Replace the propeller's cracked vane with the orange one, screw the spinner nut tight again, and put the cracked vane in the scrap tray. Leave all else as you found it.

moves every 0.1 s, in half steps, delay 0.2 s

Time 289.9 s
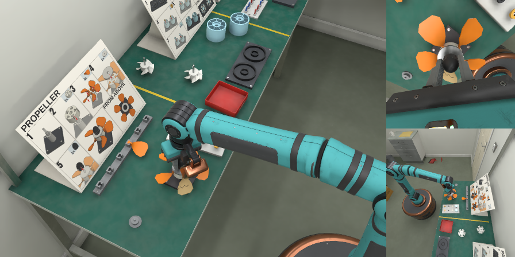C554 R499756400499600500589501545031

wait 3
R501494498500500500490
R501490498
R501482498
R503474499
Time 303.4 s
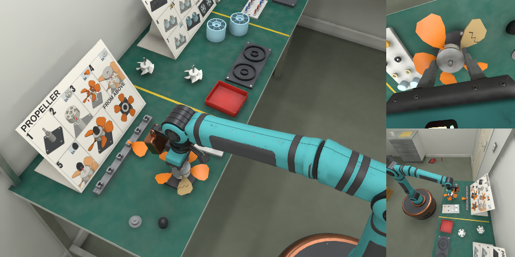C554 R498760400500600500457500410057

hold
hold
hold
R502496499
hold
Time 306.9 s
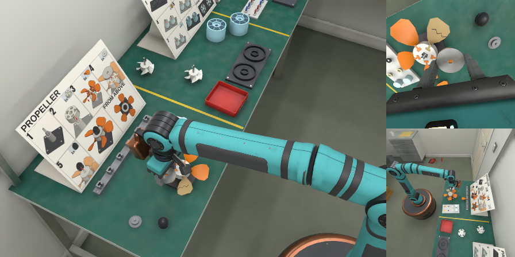C554 R486752386500600500445500416057

R442504433498522501500
R442504434498520501500
R445506434498520501500
R448514439500518500500
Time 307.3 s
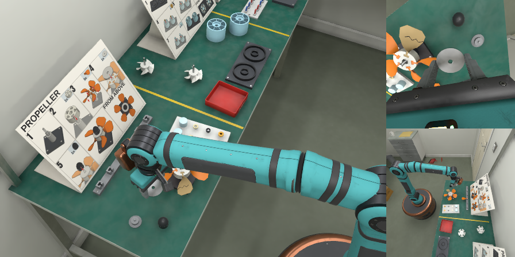C554 R475753375500600500434500425057

R452528443500516500500
R461546455500514500500
R470560462499510501500
R481564474
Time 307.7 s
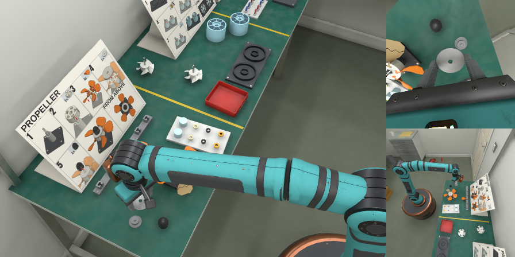C554 R468755367500600500428500431057

R488564481499504501500
R495556490
R500546497
R502532501
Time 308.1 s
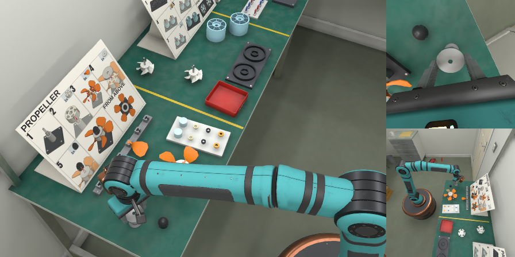C554 R463766361500600500425500434057

R502522501
hold
hold
hold
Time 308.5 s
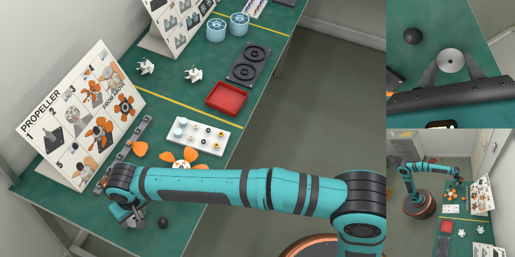C554 R463771361500600500425500434057

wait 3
R503496503
hold
hold
R503498503
R503500503
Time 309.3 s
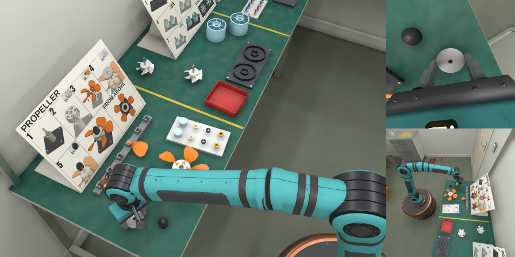C554 R463772361500600500425500434057

R502502504
R502504504
R502504501
R502504501
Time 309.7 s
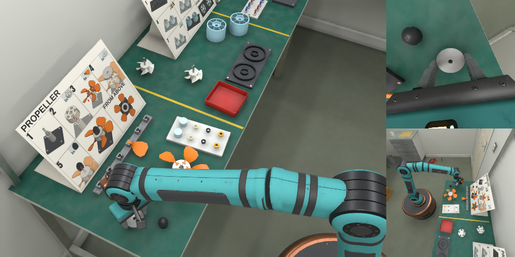C554 R463772362500600500425500434057

R503504500
R503504500
R503504500
hold
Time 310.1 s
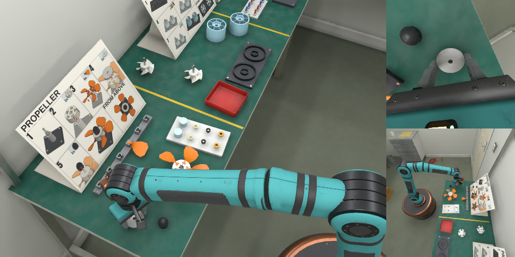C554 R463774362500600500425500434057

R502502501
R502502501
R502502501
R502502501
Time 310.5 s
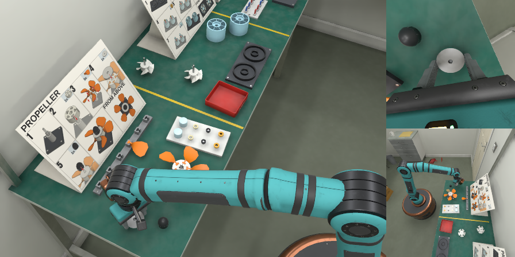C554 R463774362500600500425500434057

R502502501
R502502501
R502502501
R502504501
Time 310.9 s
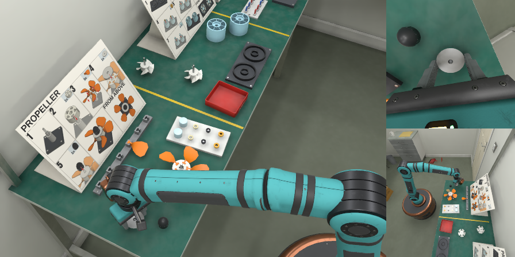C554 R463775362500600500425500434057

R502498501
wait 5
R503498503502500501514
R503498503502500501511
hold
R503496500500500500500
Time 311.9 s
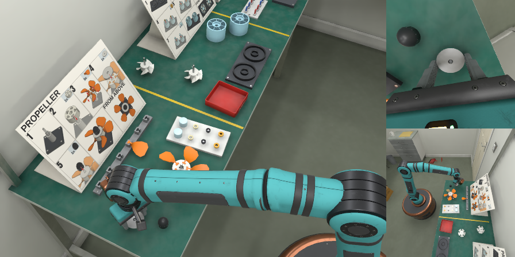C554 R463775362500600500425500434071

hold
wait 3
R502492501
R503486500
R503476500
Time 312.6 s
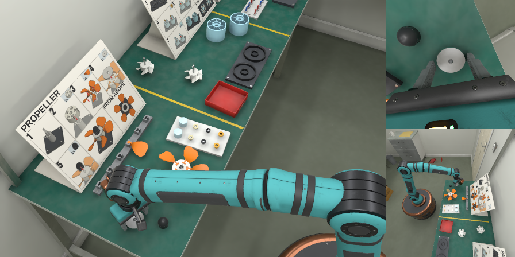C554 R463775362500600500425500434068

R503464500
R503450503500502500500
R509440505501504498500
R522436514504512493500
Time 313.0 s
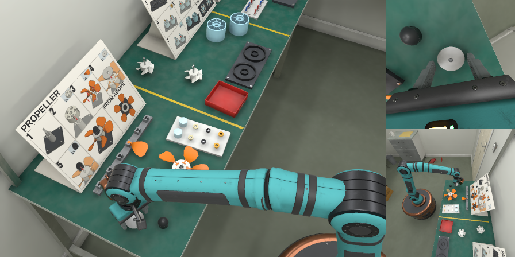C554 R463773362500600500425500434068

R538438520508518488500
R551442527510526482500
R559448532512530479503
R564452535513534475500
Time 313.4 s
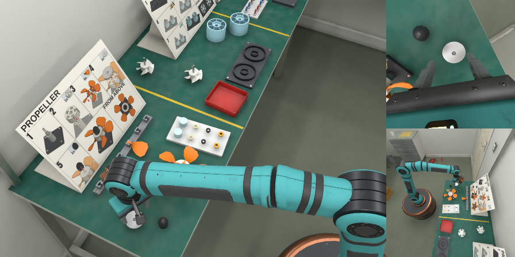C554 R465764363502600502422503438068

R566454535514536476495
R567454536515536476500
R569458536513536475496
R572470539512532475500
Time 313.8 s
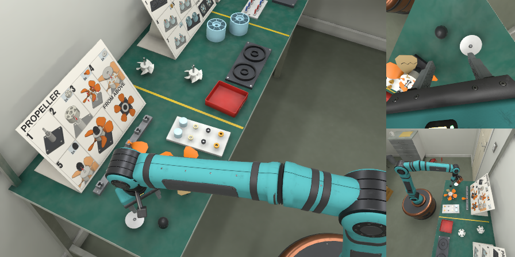C554 R474756368515599507413516453069

R575484543510530476500
R579500546508526477500
R581512548507524479500
R573522542505520483503
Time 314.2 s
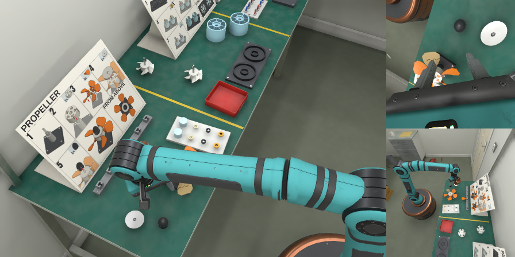C554 R485751374528596509409529470065

R562528532503516486500
R545534520502510490496
R532534512
R521528508
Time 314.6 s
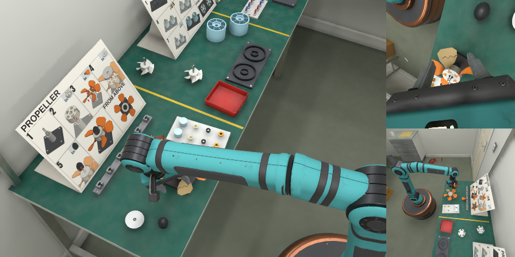C554 R496754380538592508410539482068

R513520504
hold
hold
hold
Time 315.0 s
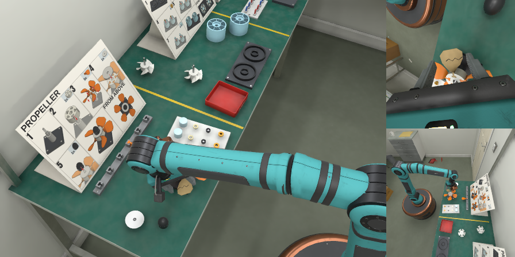C554 R500759382541591507410541484064

hold
R502500500500500500503
R504502501
R504506501500500500494
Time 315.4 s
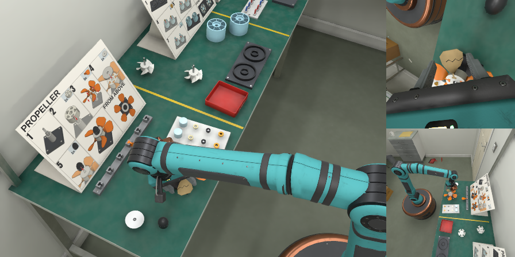C554 R501760382541591508410541484067

R504510501
R504510499
R506512499
R506510499
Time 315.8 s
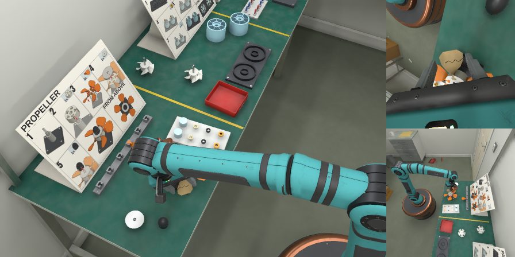C554 R501761382541591508410542484061

R506510501
R506508501
R504506501
R504504501
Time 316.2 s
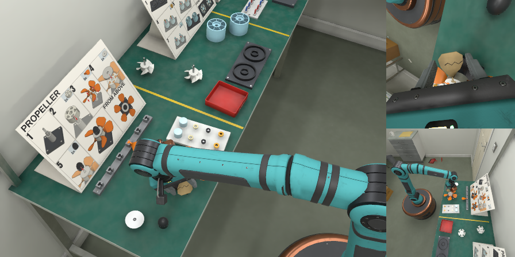C554 R501763382541591508410542484061

hold
R502500500
hold
hold
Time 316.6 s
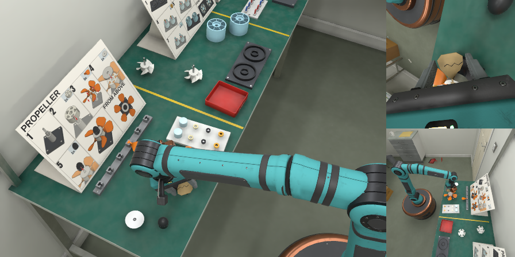C554 R502764383541591508410542484061

hold
R502498500
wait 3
R502498500500500500460
R502498500500500500460
R502498498500500500460
R502498498500500500490
R502498498500500500490
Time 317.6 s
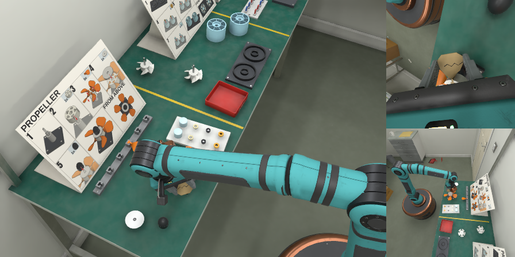C554 R502764383541591508410542484051

R502498500500500500490
hold
hold
hold
hold
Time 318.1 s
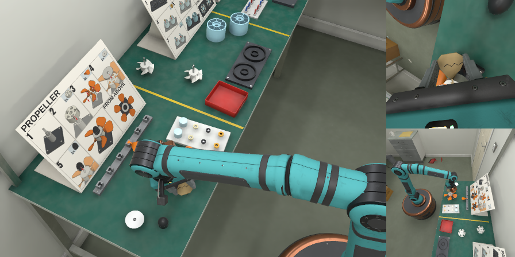C554 R502764383541591508411542484051

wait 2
R502496500
R502494498
R502492498
R502490498
R502490500
R502490500
R502490500
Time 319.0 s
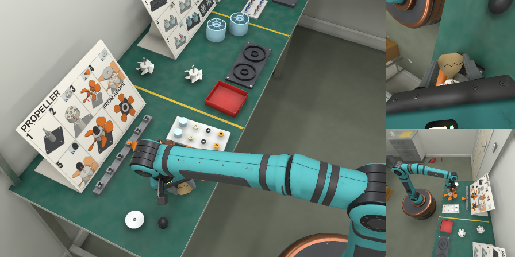C554 R502764383541591508411542484051

R502490500
R502490500
R502490500
hold
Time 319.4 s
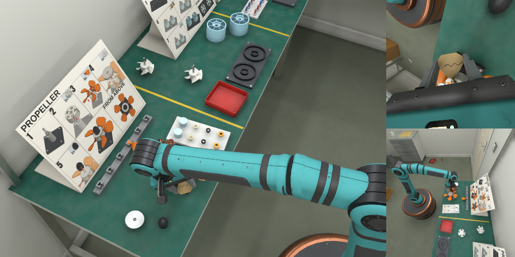C554 R502763383541591508410542484051

R502494500
hold
hold
R502496498
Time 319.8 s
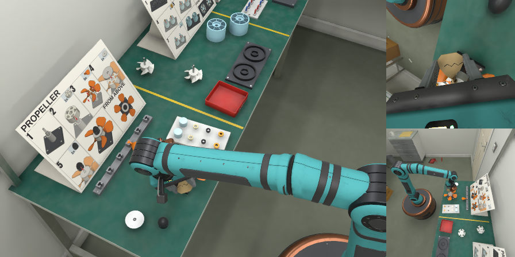C554 R502762383541591508410542484051

R502494498
R502492498
R502490500
R502488500
R502488500
